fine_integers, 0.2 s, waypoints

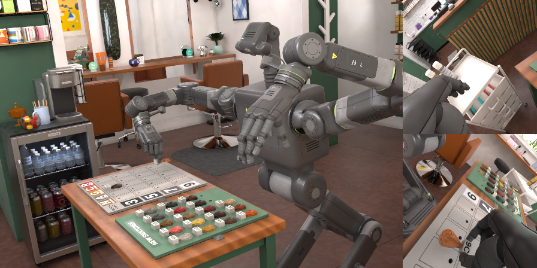R 324 -359 914, 0 1 -100, 0 100 1, 10, tips 15 29 124, 15 62 125, 7 45 63, -10 43 56, -22 42 50. L 439 432 1149, 0 0 -100, -100 0 0, 96, tips 15 12 123, 21 -106 124, 4 -106 125, -13 -107 122, -28 -104 102. Base. Camera 1007 1127 1430, -50 -83 -26, -84 53 -8
32448,-35936,91422,76,31415,125,1004,1526,2869,12415,1527,6218,12536,678,4528,6256,-1035,4297,5560,-2203,4208,5044,43880,43211,114942,22215,-22199,33,9600,1502,1196,12309,2112,-10563,12425,401,-10617,12531,-1257,-10692,12154,-2816,-10435,10223,0,0,0

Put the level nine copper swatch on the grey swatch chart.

32501,-37618,90273,38,31444,-4,0,1699,4524,11945,1824,4663,11994,673,4479,6280,-1012,4243,5586,-2145,4161,5069,43885,43204,114944,22208,-22191,13,9600,1501,1195,12309,2112,-10563,12425,401,-10617,12531,-1257,-10692,12153,-2816,-10435,10223,2,-1,0
